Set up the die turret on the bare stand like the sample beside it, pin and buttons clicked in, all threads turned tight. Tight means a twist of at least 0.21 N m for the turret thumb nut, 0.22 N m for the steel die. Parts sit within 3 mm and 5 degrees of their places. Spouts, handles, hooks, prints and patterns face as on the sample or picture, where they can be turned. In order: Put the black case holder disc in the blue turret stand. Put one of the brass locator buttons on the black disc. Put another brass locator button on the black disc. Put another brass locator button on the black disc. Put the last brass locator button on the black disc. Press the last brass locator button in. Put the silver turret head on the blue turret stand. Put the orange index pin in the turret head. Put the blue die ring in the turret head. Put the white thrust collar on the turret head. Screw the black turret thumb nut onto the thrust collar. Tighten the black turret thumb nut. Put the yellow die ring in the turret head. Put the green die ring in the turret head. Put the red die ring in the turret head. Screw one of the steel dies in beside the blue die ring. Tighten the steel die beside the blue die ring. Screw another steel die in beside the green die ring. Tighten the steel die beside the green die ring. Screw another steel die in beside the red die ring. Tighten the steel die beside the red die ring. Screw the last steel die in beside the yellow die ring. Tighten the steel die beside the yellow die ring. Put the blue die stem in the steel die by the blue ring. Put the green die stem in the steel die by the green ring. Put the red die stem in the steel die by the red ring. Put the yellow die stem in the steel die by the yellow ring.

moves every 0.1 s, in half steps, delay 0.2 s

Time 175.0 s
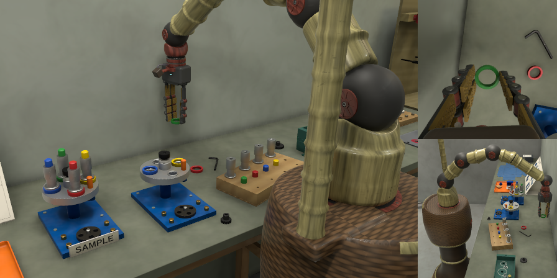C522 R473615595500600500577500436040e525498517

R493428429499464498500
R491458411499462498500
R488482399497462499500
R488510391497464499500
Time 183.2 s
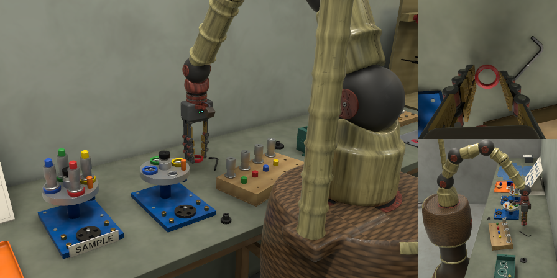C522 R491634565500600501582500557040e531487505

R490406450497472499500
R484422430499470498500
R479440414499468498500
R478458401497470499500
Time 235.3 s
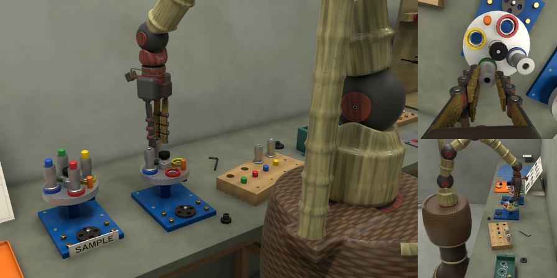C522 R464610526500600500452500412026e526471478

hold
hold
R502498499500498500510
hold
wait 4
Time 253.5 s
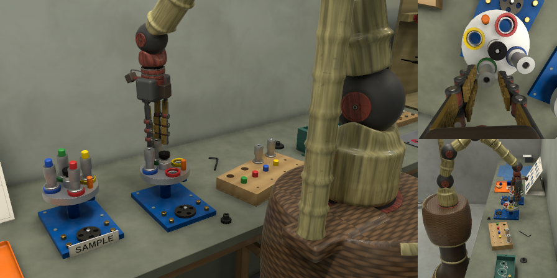C522 R464611526500600499451500413037e526471478

R504496500500476500500
R504496500500434500500
R503496498500402500500
R502496499500392500500
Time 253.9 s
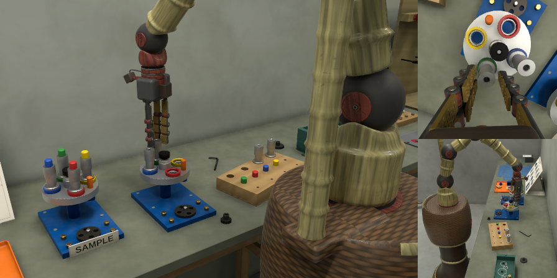C522 R464611526501600500471500404037e526471478

R503498501500392500500
R504498500498392501500
R504496500498392501500
R504496500500392500500
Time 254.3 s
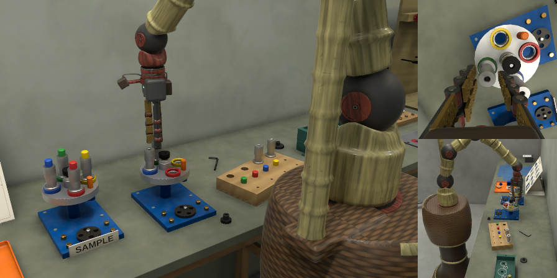C522 R464611526501600500547499412037e526471478

R504496500500390500500
R503496498500390500500
R503496501500392500500
R503498501500392500500
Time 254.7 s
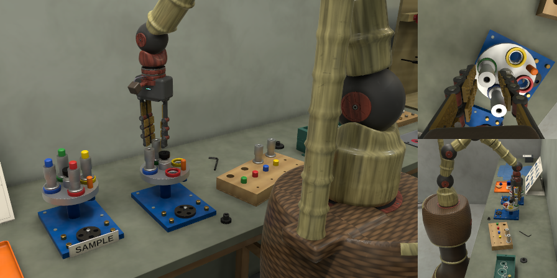C522 R464611526501600500596499473037e526471478

R503498501500392500500
R503496501500392500500
R503496501500392500500
R503496501500392500500
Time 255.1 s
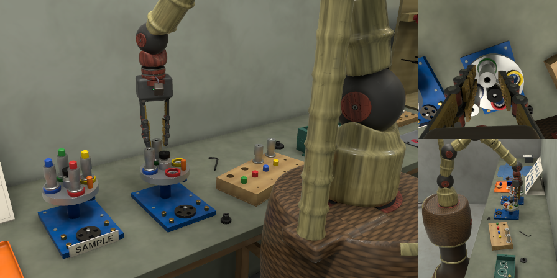C522 R464611526500600500587500549037e526471478

R502496499500392500500
R502496499500392500500
R503496498500392500500
R504498500500392500500
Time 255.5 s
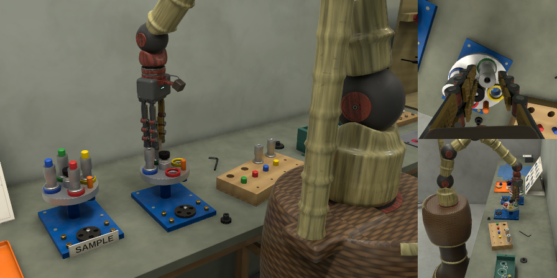C522 R464611526500600500536500593037e526471478

R503498501500390500500
R502496499500390500500
R502496499500392500500
R502496499500392500500
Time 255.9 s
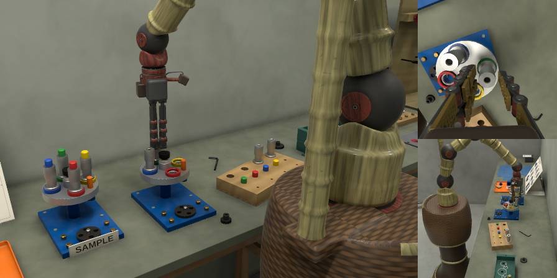C522 R464611526500600500449500586037e526471478

R503496501500392500500
R502496499500392500500
R503498498500392500500
R503498498500392500500
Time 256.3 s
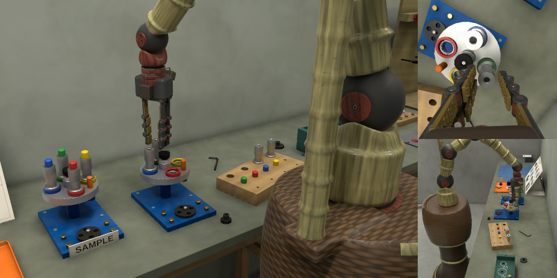C522 R464611526500600500406500534037e526471478

R504496500500416500500
R503496501500458500500
R502496499500488500500
hold
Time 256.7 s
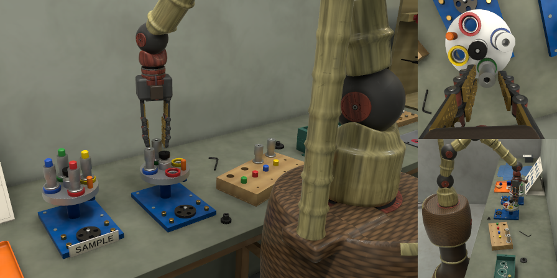C522 R464611526500600500406500467037e526471478

hold
hold
R504496500500500500464
hold
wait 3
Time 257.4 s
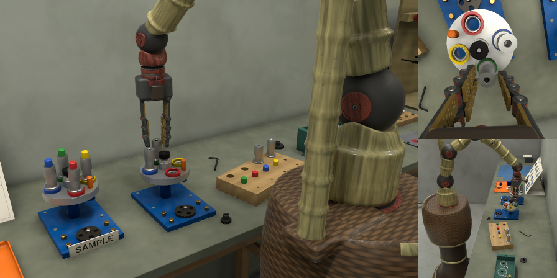C522 R464611526501600500406500466037e526471478

hold
hold
hold
hold
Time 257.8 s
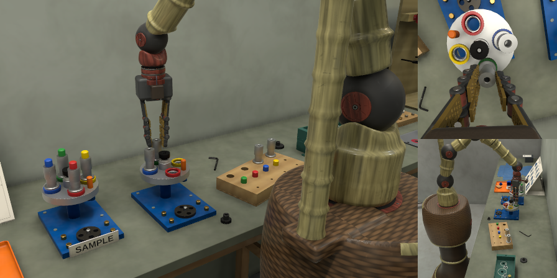C522 R464611526501600500406501466027e526471478

hold
R502498499501508502500
R502498499501542502500
R502498499501580502500
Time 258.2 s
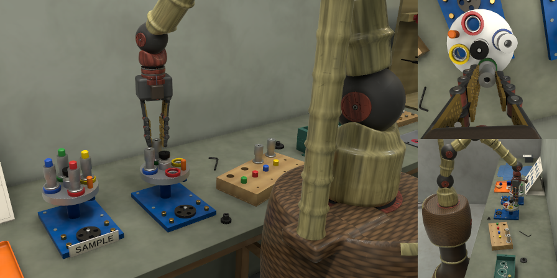C522 R464611526501600500406501466026e526471478

R503498501500600500500
R503498501501606502500
R503498501501606502500
R503498501501604502500
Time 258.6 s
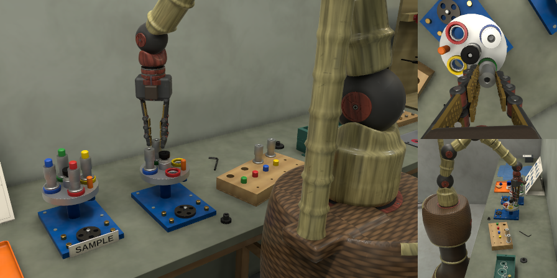C522 R464611526501600500401501514026e526471478

R503498501501604502500
R504498500501606502500
R504498500501606502500
R504498500501604502500
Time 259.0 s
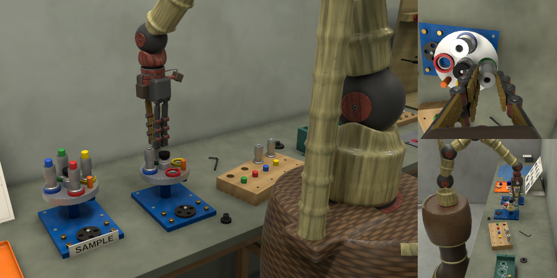C522 R464611526501600500447501585026e525471478

R503498498501604502500
R503498498501604502500
R503498498503604501500
R503498498502606499500
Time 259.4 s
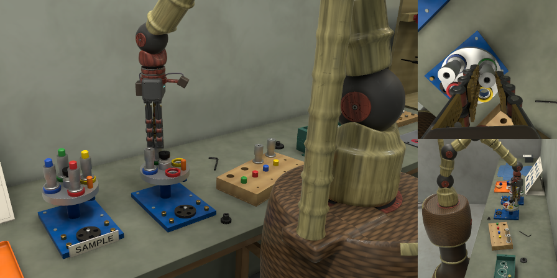C522 R464611526500600499520500598026e526471478

R503498498500606500500
R503498498500604500500
R503496498500606500500
R503496498500600500500
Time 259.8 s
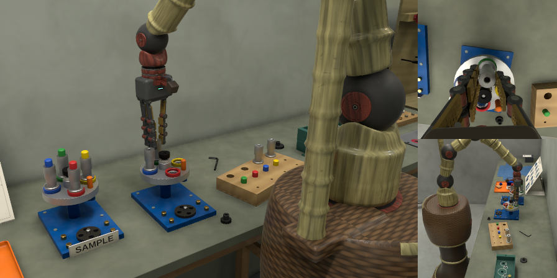C522 R464611526500600500582500557027e526471478

R502496499500564500500
R502496499500526500500
hold
hold
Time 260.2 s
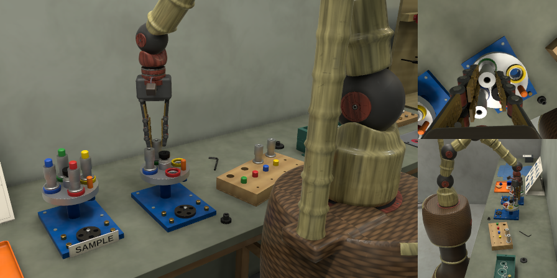C522 R464611526501600500600499504027e526471478

R502496499500500500512
hold
hold
hold
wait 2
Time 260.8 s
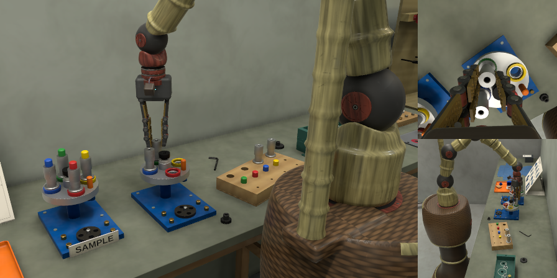C522 R464611526501600500600499503027e525471478

hold
hold
R504494500
R504484500
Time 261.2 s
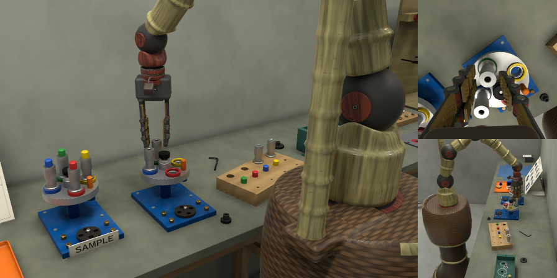C522 R464611526501600500600499503038e525471478

R504472500501498502500
R507458500501488502500
R514450503500476500500
R528454511499468498500
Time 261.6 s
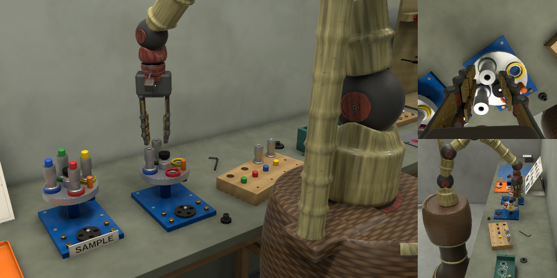C522 R464608526500600500600500505038e527470477

R543462520498464501500
R560474528498464501500
R573482534500464500500
R586494538501462497500
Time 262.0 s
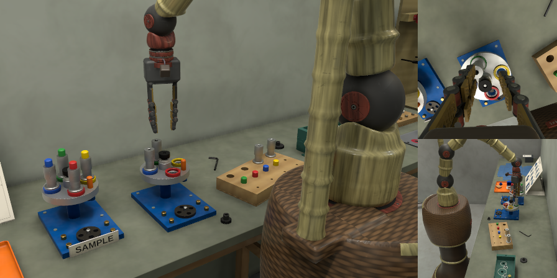C522 R472599530500600500595500531038e535465475

R593500543502462499500
R600508546500464500500
R605512547500464500500
R605516547501466497500
